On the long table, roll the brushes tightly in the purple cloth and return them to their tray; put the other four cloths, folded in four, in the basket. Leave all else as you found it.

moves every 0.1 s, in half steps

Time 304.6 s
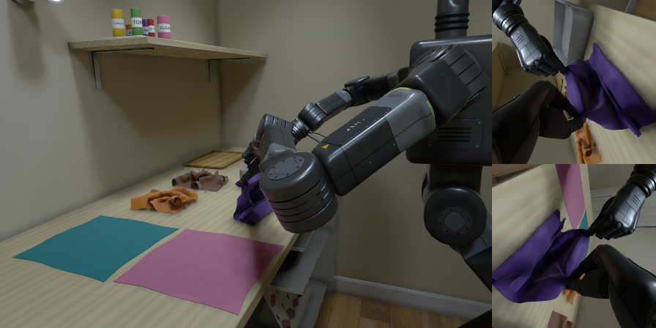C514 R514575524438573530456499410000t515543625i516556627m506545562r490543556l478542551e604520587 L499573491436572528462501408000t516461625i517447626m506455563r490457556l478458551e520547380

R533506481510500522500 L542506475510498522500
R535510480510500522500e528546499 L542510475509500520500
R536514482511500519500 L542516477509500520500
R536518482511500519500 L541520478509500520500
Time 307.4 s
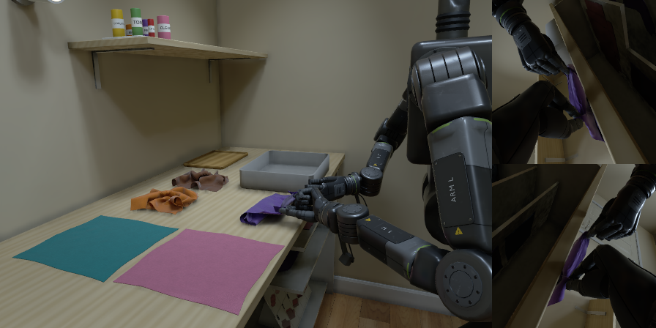C514 R539593512410512542457497410000t515543625i516556627m506545562r490543556l478542551e631558576 L525592479409511541460505409000t516461625i517447626m506455563r490457556l478458551e583577364

R509508496507500517500 L508516492503498516500e711528609
R508508499506500515500 L509524485499498513500
R506506498504500509500 L504514489502498510500
R499504498502500504500
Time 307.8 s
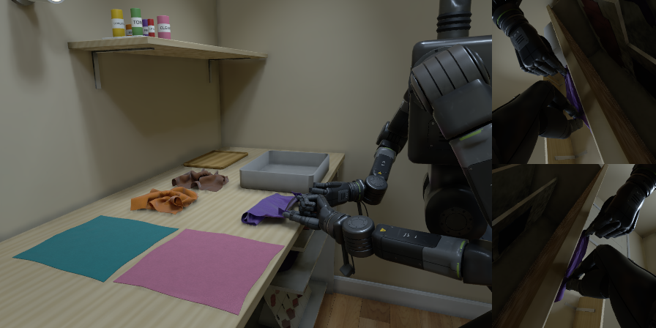C514 R541594511410500543457496410000t515543625i516556627m506545562r490543556l478542551e631561574 L527594477408501540460504408000t515460625i517447626m506455563r490457556l478458551e616580382

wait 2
R498498501
hold
Rt504531486i507466483 Lt503470486i506530485
R501500502t503520491i505476489m500500502r500499502l500499501 L499500498t502480491i504520491m500500502r500501502l500501501
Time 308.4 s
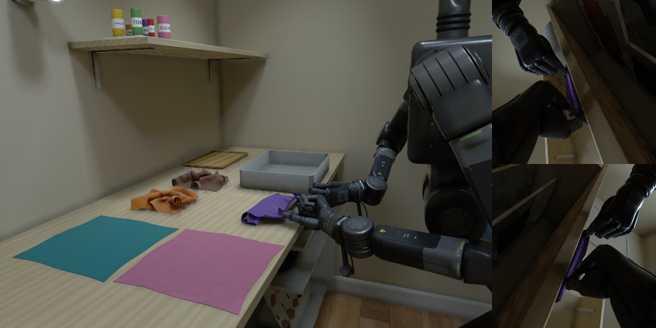C514 R541594511409500543458496410000t515543625i516556627m506545562r490543556l478542551e631561574 L527594477408500540460504408000t515460625i516447626m506455563r490457556l478458551e616580383

Rt501498498i501497497m500499507r500499504l501499503 L498500496t500500498i500497499m500500506r500501503l500501503e499498494
R503500501t500483499i499513499r500497507l501498507 L500500496t500515499i499483500m500503509r500502508l501503506e495498489
R503500501t500479499i499516499m500499508r500498508l500499505 L498500494t500518500i499480500m500501505r500501505l501502507e494498487
R503502501t500481500i499515500r500499505 L500500496i499485499m500500502e495498489
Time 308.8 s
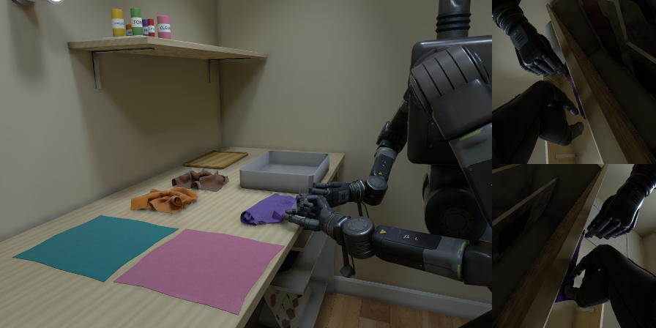C514 R542595512410500543457496410009t515530624i515565625m506544570r490540563l479539557e632561574 L527594476408501539461504408011t515471624i516433626m506457571r490459563l479461557e616580381

R503502501t500492500i499506500r500500502l500500502 L500500496t500506500i500496499m500500502r500500502e495498489
Rt500499500i500501500m500500502r500500501 Lt500501500m500500502e496498491
R503500501i500499500 L498502496i500502500m500500502r500500502e496498491
Rl501500501 L498502496m500499502r500500502e499498494
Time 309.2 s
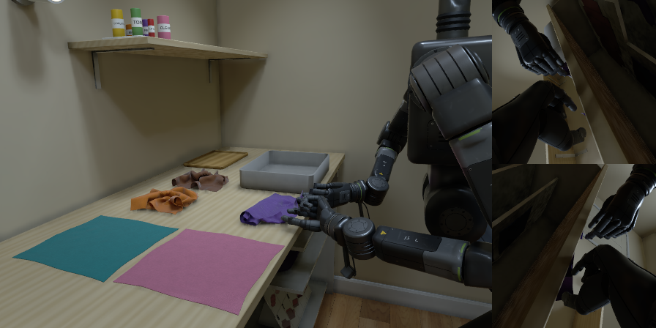C514 R542595512410500543457496410020t515523624i515572625m506543574r490540565l478539558e632560574 L527594475408500540461504408019t515477624i516429625m506457572r490459564l479461559e615580379

R503500501 L500502496e503498497
Lm500500501e504498500
hold
hold
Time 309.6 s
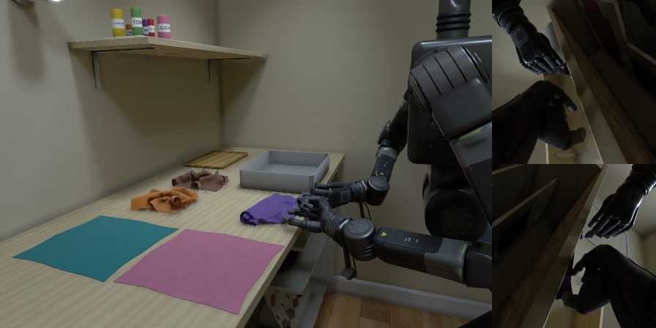C514 R543595512410500543457496410019t515523624i515571625m506543574r490540566l479539559e633560575 L528595475408501540461504408019t515477624i516430625m506457574r490460566l479461559e615579379

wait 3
R494502501 L496500500
L494502501
hold
hold
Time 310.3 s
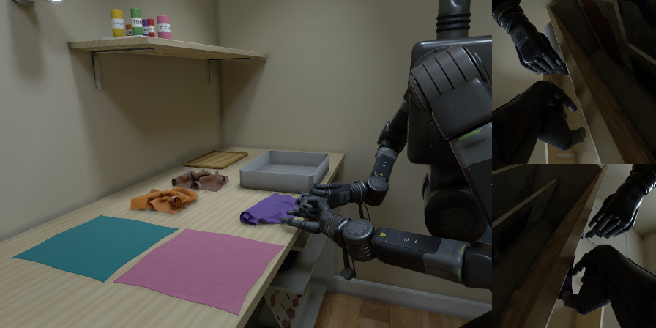C514 R542595512410500543457496410019t515523624i515571625m506543574r490540566l479539559e632560574 L527595475408501540461504408019t515477624i516430625m506457574r490460566l479461559e615580379

hold
R519486494499500498500 L514490487
R535474489497500493500 L524480474498500496500
R531466491494500487500 L520472472496502491500
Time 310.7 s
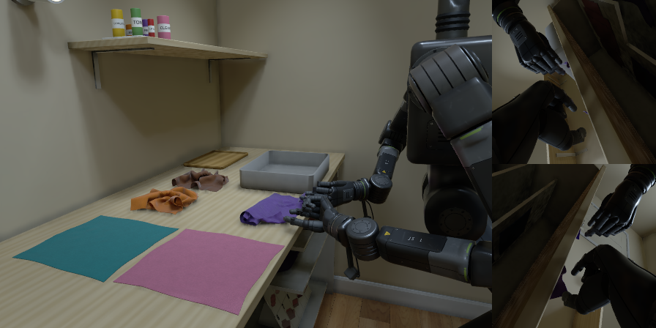C514 R545594512410501543457496410019t515523624i515571625m506543574r490540566l479539559e635559575 L529594473408501539461504408019t515477624i516430625m506457574r490460566l479461559e616577376

R513464494492500482500 L506466480494502485500
R496462500490500478500 L494464485493500483500e335462382
R489462500490500478500 L485466485492498482500e325452404
R487462499487502480500 L483468486491500480500
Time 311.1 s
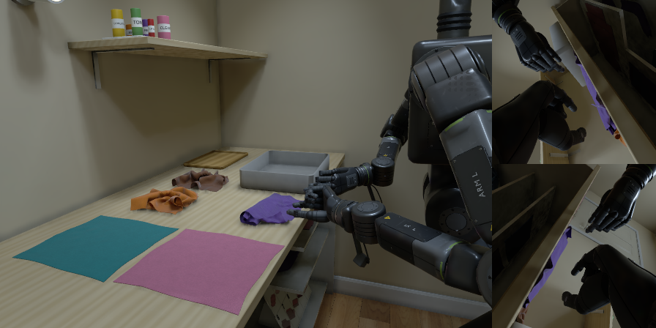C514 R547587511411516542457497410019t515523624i515571625m506543574r490540566l479539559e636554579 L530588469409511540460504408019t515477624i516430625m506457574r490460566l479461559e589570355

R488466498484504479500 L486470487490500478500
R487468499482506479500 L484470489490500478500
R485472500480506480500 L481472491492498477500
R482476499478508484500 L475474493494498476500
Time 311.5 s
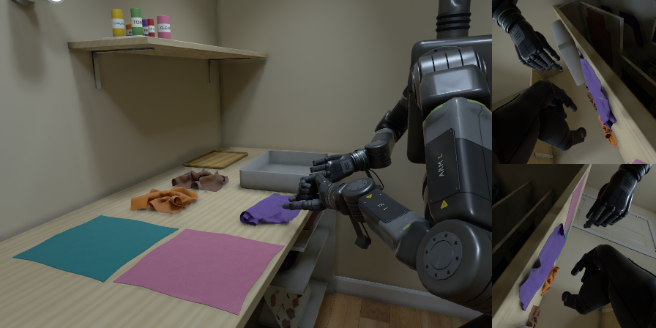C514 R545581510416535542453493412019t515523624i515571625m506543574r490540566l479539559e632552580 L527582466412529538462504408019t515477624i516430625m506457574r490460566l479461559e566561349

R480476498476510484500 L473476494493498475500
R480478498475510483500 L472476495493496475500
R480480498473510483500e465492504 L472478497495496474500
R478482501473512483500e466494502 L469480498496496471500
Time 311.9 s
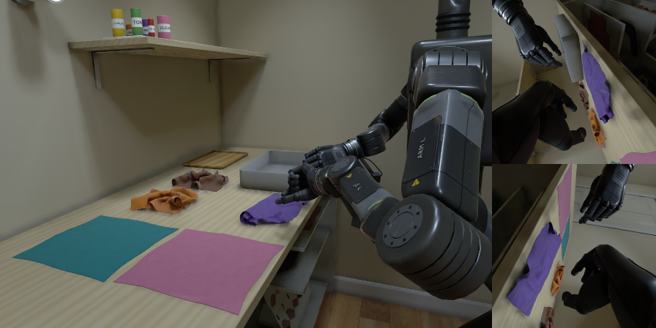C514 R541577510424552540446484418019t515523624i515571625m506543574r490540566l479539559e626551581 L522578465418546534465507407019t515477624i516430625m506457574r490460566l479461559e553553349

R478482499471514484500e469498498 L466482497496496471500
R478484499472516486500e471500493 L466482497496494471500
R478486499472518486500 L466484497495494469500
R477488497472518486500 L465484500495494469500
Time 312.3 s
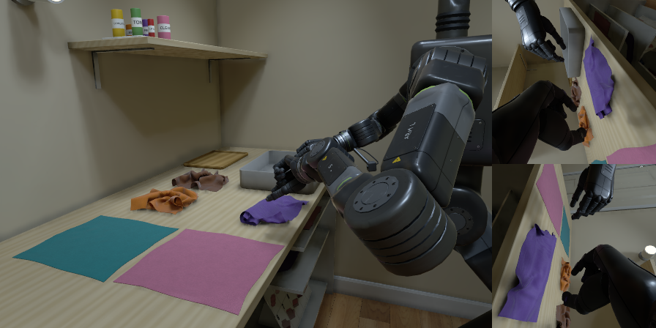C514 R537574509434567536435475428019t515523624i515571625m506543574r490540566l479539559e620551580 L515575464428563530470511405019t515477624i516430625m506457574r490460566l479461559e544545350

R475488498471520484500 L465486500495494469500
R475490498472522486500 L467488499497492468500
R477492497472522486500 L467490499497492468500
R480494498474522485500 L470492500495492469500
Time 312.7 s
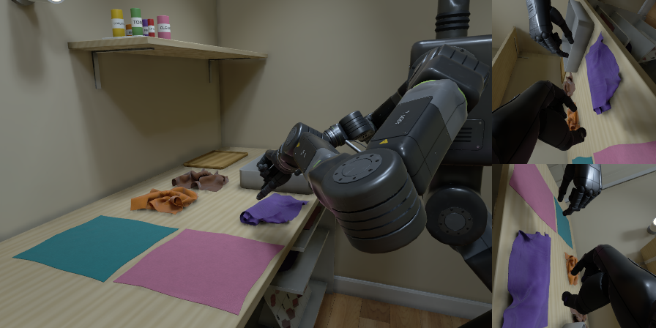C514 R533573508447579530423469444019t515523624i515571625m506543574r490540566l479539559e613553577 L509573463442578525478514403019t515477624i516430625m506457574r490460566l479461559e537539351

R480494498477524486500 L472492501495490469500
R480496498477526486500 L474494500496490471500
R479498496477526486500 L474496500496490471500
R481500497479526487500 L476498500494490472500
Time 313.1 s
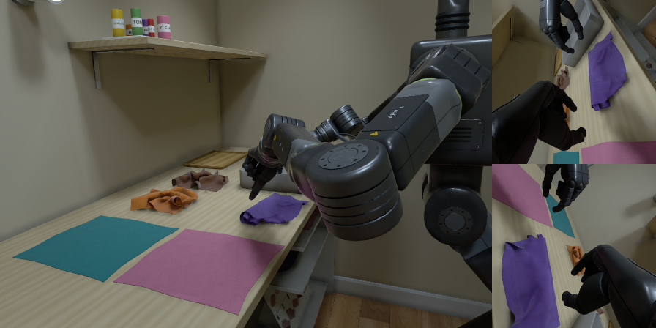C514 R530573507459588524413469462019t515523624i515571625m506543574r490540566l479539559e607556573 L504573463456588519486515402019t515477624i516430625m506457574r490460566l479461559e532537354

R481500497481526486500 L477500501495490474500
R483502496484526487500e466510476 L478500501495490474500
R483500496484526487500e466510476 L480500500495490474500
R486502497484524487500 L480500500496490476500
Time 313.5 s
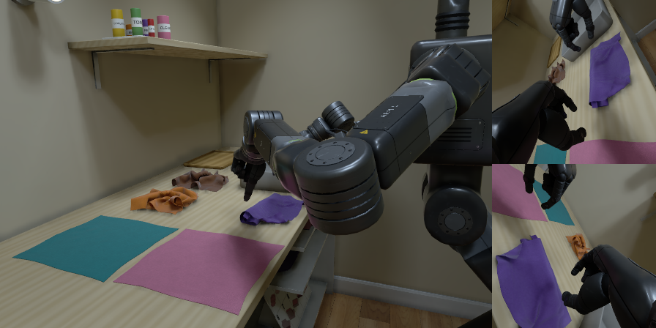C514 R526574506473595518404475485019t515523624i515571625m506543574r490540566l479539559e600559567 L500573463475596513497513401019t515477624i516430625m506457574r490460566l479461559e529537358

R486502497484524487500 L482502499495490478500
R486502497484524489500 L483502501495490478500
R486502497486522488500 L485504500495492478500
R488502498487522490500 L485504500495492478500
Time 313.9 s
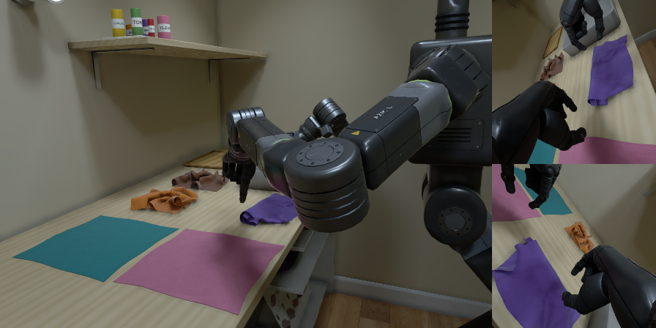C514 R523575505483598510402483503019t515523624i515571625m506543574r490540566l479539559e595561562 L497575462490599509505509401019t515477624i516430625m506457574r490460566l479461559e526538362

R488502498487522490500 L485502500496492480500
R488502498487520490500 L486502502497492482500
R488502498487518490500 L485502500497492482500
R491502500488518492500 L487502499497492482500
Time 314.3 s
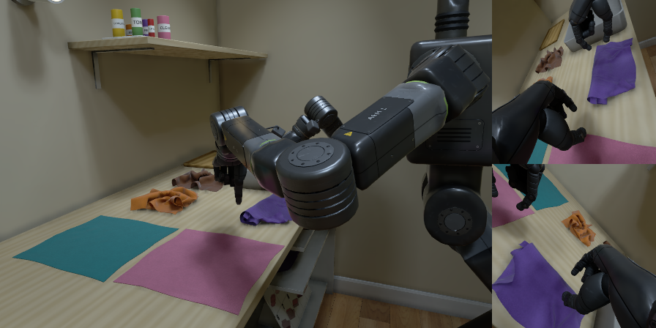C514 R521575504490599504402490517019t515523624i515571625m506543574r490540566l479539559e591563557 L494575462502600506511506401019t515477624i516430625m506457574r490460566l479461559e524539365

R491502500490518491500 L487502499497492482500
R491500500490518491500 L487502501495492483500
R491500500490518491500 L490500502495494485500
R496500500 L494500501498496490500
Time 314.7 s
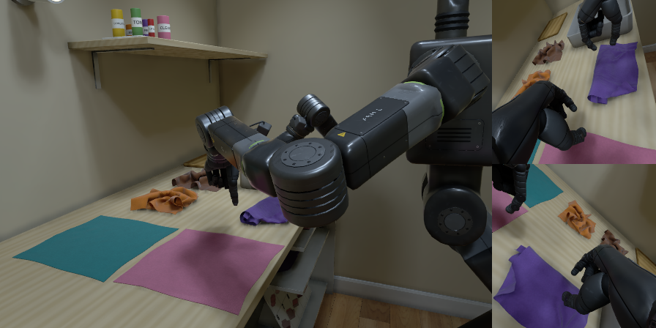C514 R519576504498600496405499531019t515523624i515571625m506543574r490540566l479539559e588564553 L491576462516599503518501402019t515477624i516430625m506457574r490460566l479461559e522539369

R500500500497504499500
hold
hold
hold
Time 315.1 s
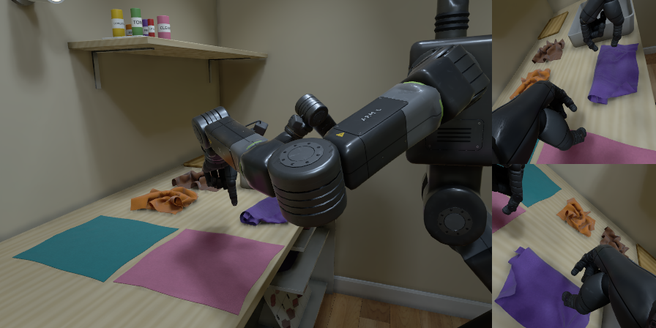C514 R518576503498600495406500533019t515523624i515571625m506543574r490540566l479539559e588564552 L491576462517598504518500402019t515477624i516430625m506457574r490460566l479461559e522539369

hold
R503498501
R505498502 L507496501
hold
R505496502
hold
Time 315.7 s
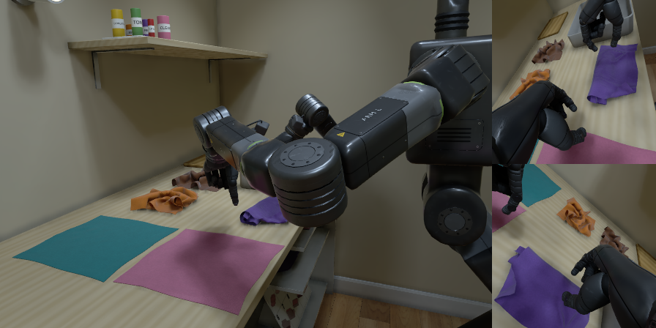C514 R519576504498600495406500533019t515523624i515571625m506543574r490540566l479539559e588565552 L491576462517598504518501402019t515477624i516430625m506457574r490460566l479461559e522539369

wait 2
Rt500499500i500501500
Rt500493502i500509502m499500508r500500503l500499501
Rt500481502i500519502m498512533r499499521l501497512
Rt500473500i502527499m497541547r497522548l499506535
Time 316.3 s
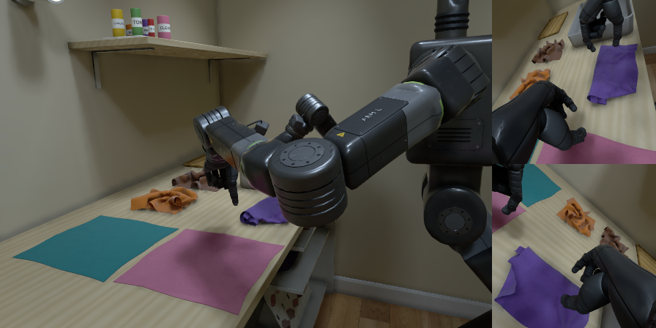C514 R519576504498600495406500533026t515519625i515577627m506543580r490539568l479539560e588564552 L491576462517598504518500402019t515477624i516430625m506457574r490460566l479461559e522539369

Rt500473497i504524497m498554538r496556551l495537547
Ri505515497m500545517r498560531l490563530
Rm501526503l494552508
Rm500512499r501517498l499526495
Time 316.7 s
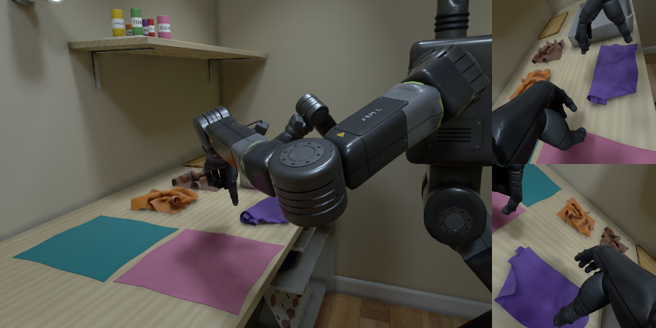C514 R519576504498600495406500533096t515489623i520605624m504600626r487597623l471593608e588564552 L491576462517598504518500402019t515477624i516430625m506457574r490460566l479461559e522539369

Ri501501500r500510498l501511495
Rm500503500l500507496
Rt500503501m500499500r500501500l500502499
R500502500500502500500t500510501i500494501m500492500r500492500l500494503
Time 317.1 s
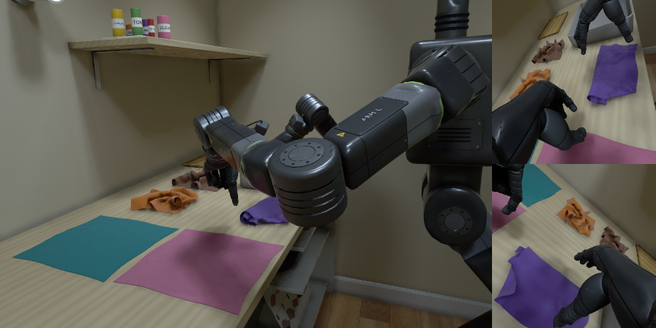C514 R519576504498600495406500533096t515489623i521605624m504606625r487606622l472602604e588564552 L491576462517598504518500402019t515477624i516430625m506457574r490460566l479461559e522539369

R497510499500504500500t500515501i500489501m500488500r500488500l500490505
R495514498498504501500t500512500i500489500m500487500r500489500
R493516499499506503500t500509500i500493499m500488500r500488500l500492503
R490516498499506503500i500493499m500495500r500495500l500497501
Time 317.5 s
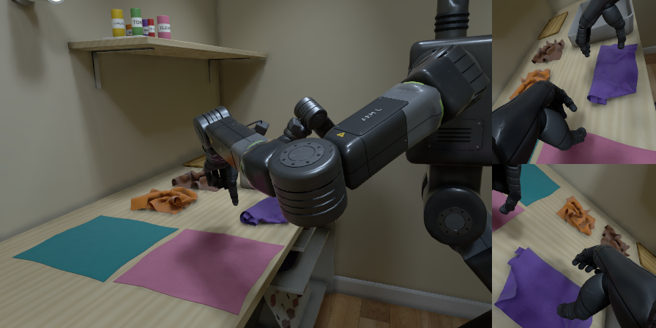C514 R518578503498600495406500535074t515503624i521593626m504592625r487594622l472593608e589566551 L491576462517598504518500402019t515477624i516430625m506457574r490460566l479461559e522539369

R490518498499508503500i500495500m500496500r500495500l500497501
R490520498499508503500i501500500m500499500
R492524497t501506500i500500501m500498500e500504496
R493526499500504500500t500499500i500499500m500500501
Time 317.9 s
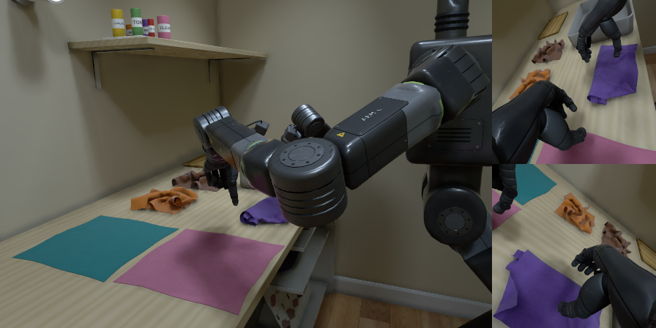C514 R515583502496600494408499540066t515507625i521589625m504587625r487587622l472589609e589567549 L491576462517598504518500402019t515477624i516430625m506457574r490460566l479461559e522539369

R494526501500506500500t500502500i500496500m500499500
R497526499t500498500i500498500
R499528498
R500528500
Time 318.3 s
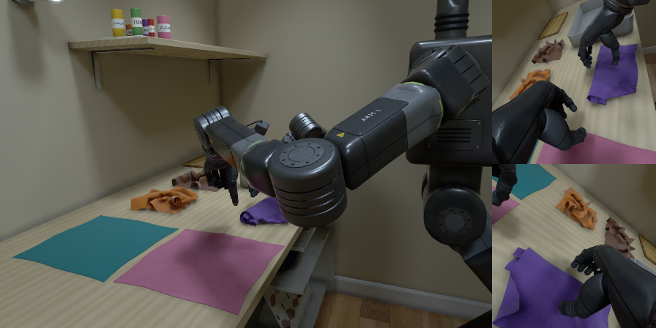C514 R513589502496600494409499542063t515508625i521586626m504586625r487587622l472589609e590569548 L491576462517598504518500402019t515477624i516430625m506457574r490460566l479461559e522539369

R501526502
R503522501
R503520501
R502518499
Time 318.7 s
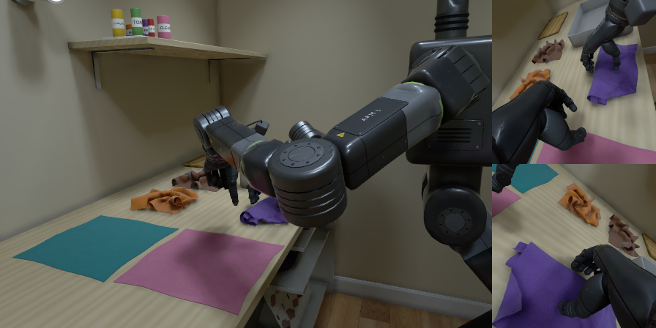C514 R513595502496600495409499542063t515508625i521586626m504586625r487587622l472589609e592570548 L491576462517598504518500402019t515477624i516430625m506457574r490460566l479461559e522539369

R503518501
R503512501
hold
hold
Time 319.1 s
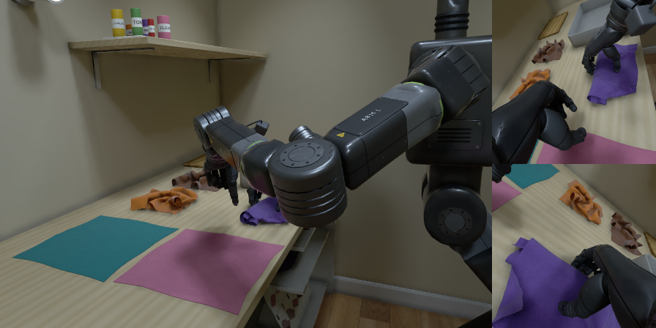C514 R513597502496600495410499543063t515508625i521586626m504586625r487587622l472589609e593571548 L491576462517598504518500402019t515477624i516430625m506457574r490460566l479461559e522539369

R502498499
Ri500501499
Rt500504499i500497499m500495500r500495500l500496500
Rt500504500i500496500
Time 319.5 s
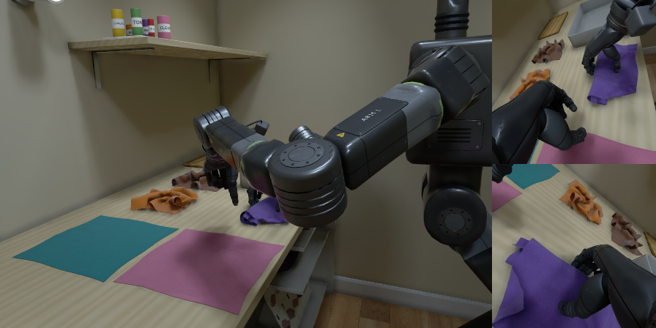C514 R513597502496600495410499543062t515509624i521586625m504586625r487586622l472587610e593571547 L491576462517598504518501402019t515477624i516430625m506457574r490460566l479461559e522539369

Rt500504500i500494500m500495500r500495500l500496500
Rt500505500i500495500m500502500r500495500l500497500
Ri500495500r500495500l500496500
Rt500504500i500495500r500495500
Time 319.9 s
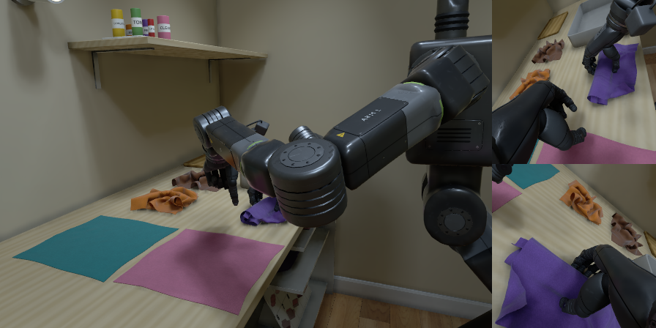C514 R513597502496600495409499542053t515514624i521579625m504584625r487579622l472582610e593571547 L491576462517598504518500402019t515477624i516430625m506457574r490460566l479461559e522539369

Rt500499500i500495500r500495500l500497500
Rt500502500i500499500m500498500r500499500
Rt500507499i500498500m500497500l500498500
Rt501512499i500496500m500496500r500500499
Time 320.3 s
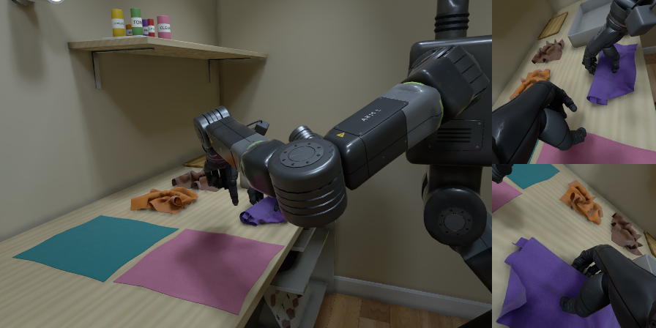C514 R513597502496600495409499542049t515516624i521577625m504583625r487576622l472579610e593571547 L491576462517598504518500402019t515477624i516430625m506457574r490460566l479461559e522539369

Rt501512499i500494500m500496500r500499500l500498500
Ri500493499m500496500r500497500l500497500
Rt500508499i500493499m500495500r500496500l500496500
Rt500507499i500494499m500495500r500495500l500495500
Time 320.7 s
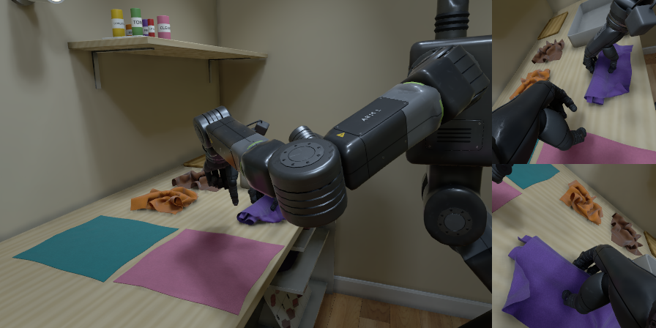C514 R513597502496600495409499542034t516526624i521571625m504578625r487574622l472575610e593571547 L491576462517598504518500402019t515477624i516430625m506457574r490460566l479461559e522539369

Rt500507498i500495499m500496499r500496500
Rt500507498i500494499m500497499r500496500l500496500 L503498501
Rt500507499m500498500
Rt500505499i500495499
